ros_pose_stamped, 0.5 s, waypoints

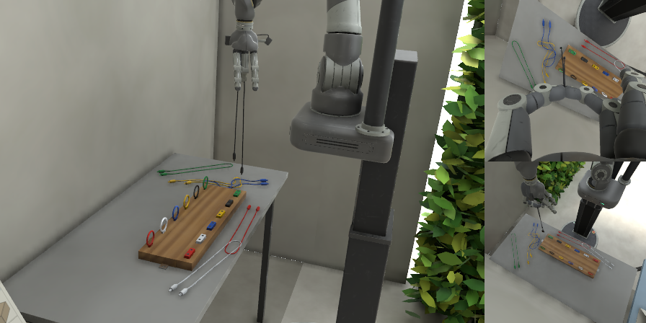R 428 -232 462, 0 0 -100, -47 88 0, 0, tips 0 -10 159, 30 100 174, 0 7 161, -30 100 174. Base. Camera -93 1482 851, 26 -89 -37, -95 -30 6
pose: {position: {x: 0.4279, y: -0.2319, z: 0.4620}, orientation: {x: 0.241, y: -0.970, z: -0.001, w: 0.002}}
gripper: {position: 0.0000}
thumb: {thumb_x: 0.0000, thumb_y: -0.0104, thumb_z: 0.1586}
index: {index_x: 0.0303, index_y: 0.1003, index_z: 0.1745}
middle: {middle_x: 0.0000, middle_y: 0.0067, middle_z: 0.1609}
ring: {ring_x: -0.0303, ring_y: 0.1003, ring_z: 0.1745}
base: {forward: 0.0000, left: 0.0000, turn_left: 0.000}

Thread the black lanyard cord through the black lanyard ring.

gripper: {position: 0.0004}
thumb: {thumb_x: 0.0000, thumb_y: 0.0146, thumb_z: 0.1379}
index: {index_x: 0.0303, index_y: 0.1001, index_z: 0.1746}
middle: {middle_x: 0.0000, middle_y: -0.0313, middle_z: 0.1252}
ring: {ring_x: -0.0303, ring_y: 0.1001, ring_z: 0.1746}
